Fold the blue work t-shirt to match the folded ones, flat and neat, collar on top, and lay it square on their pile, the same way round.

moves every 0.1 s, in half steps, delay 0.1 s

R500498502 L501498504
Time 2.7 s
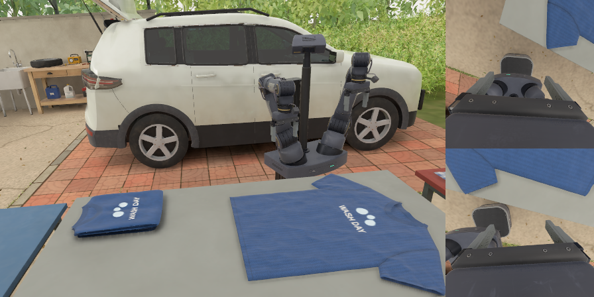C522 R565632597500600500410500457110e556582674 L658610632500600500410500457110e681582701

B502497498
B506490492
L500500500 B512479483
B518468475
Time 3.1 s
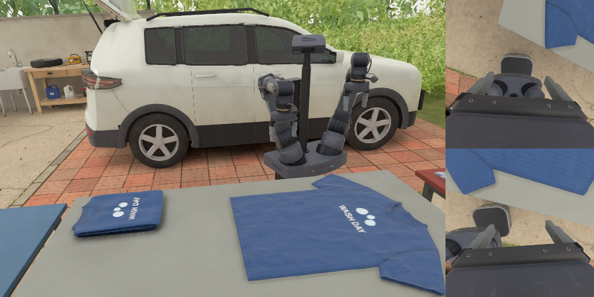C522 R562632595500600500409500458110e555582673 L656610630500600500409500458110e680582699

B523458468
B527451463
B530445457
B532442455
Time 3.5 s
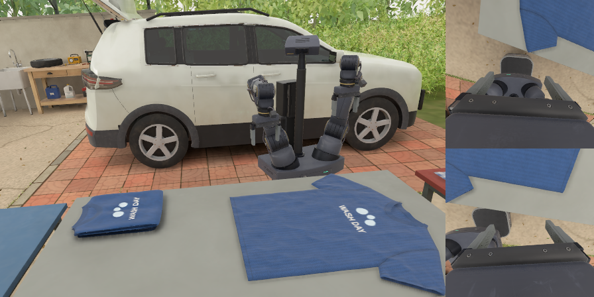C522 R538632585500600500405500467110e540582664 L634610610500600500405500467110e667582679

B532441454
R501498504 B532440454
B530443456
B528448460
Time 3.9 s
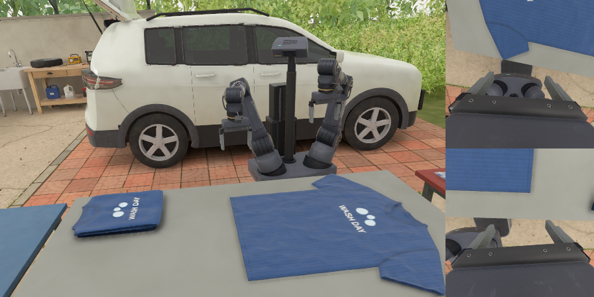C522 R504632575500600500402500480110e517582653 L603610587500600500402500480110e645582651

B524457467
B520465473
B515475480
B509485488
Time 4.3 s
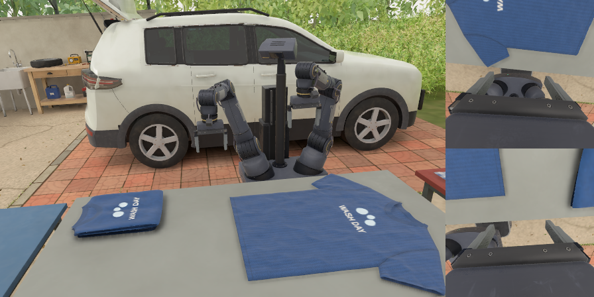C522 R479632571500600500401500489110e498582648 L579610574500600500401500489110e625582633

hold
hold
hold
hold
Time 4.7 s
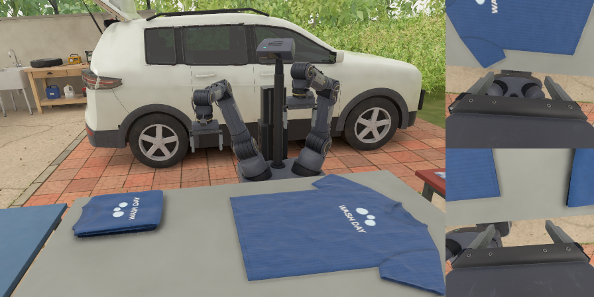C522 R476632571500600500400500490110e494582647 L576610573500600500400500490110e621582629

hold
hold
hold
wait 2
R501500502e500494500 L501500502e503494501
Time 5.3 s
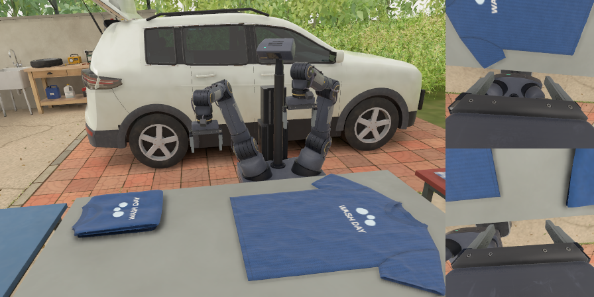C522 R476632570500600500400500491110e494582646 L576610572500600500400500491110e621582629

Re500488500 Le504486503
Re501482502 Le507480505
Re501478502 Le507476505
Re501474502 L504500503e510472506
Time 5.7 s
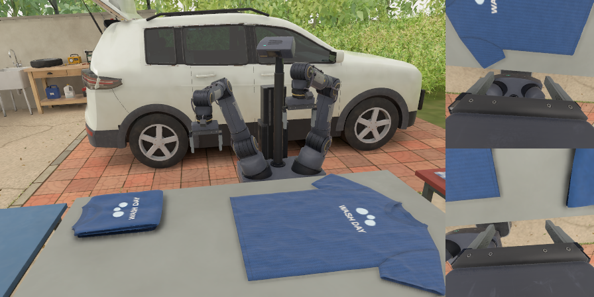C522 R476632570500600500400500491110e494580646 L575611572500600500400500491110e621580629

Re501470502 Le510468506
Re500466500 Le510464506
Re500462500 Le510460506
Re499460498 Le510458506
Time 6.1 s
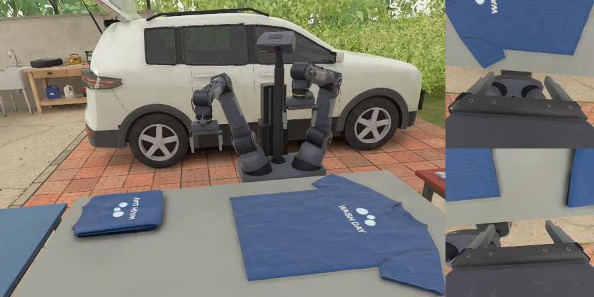C522 R476632570500600500400500491110e494574647 L576611572500600500400500490110e623573630

Re499458498 Le509456504
Re500458496 Le509456504
Re500456496 Le508454502
Re499456494 Le505456502
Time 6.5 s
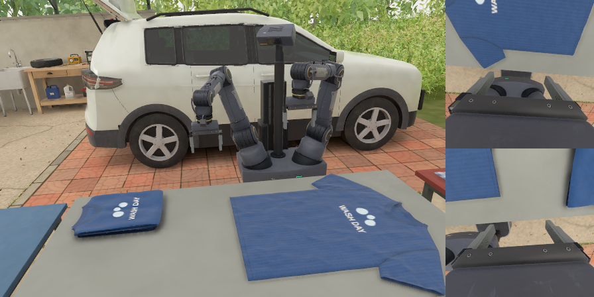C522 R476632570500600500400500491110e494565646 L576611572500600500400500490110e625564631

Re498456492 Le505456502
Re498456492 Le504456500
Re499456489 Le504456500
Re499458489 Le502456499
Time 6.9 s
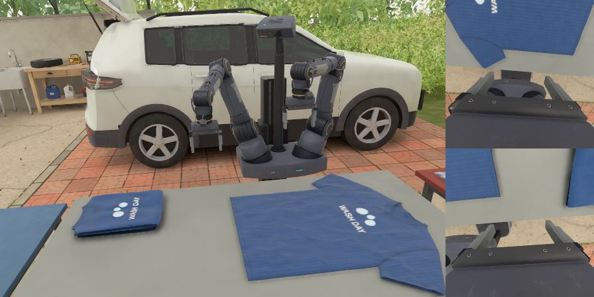C522 R476632570500600500400500491110e494556645 L576611572500600500400500491110e627555632

Re498456488 Le501456497
Re498458488 Le501458497
Re497458486 Le500458496
Re497462486 Le500462496
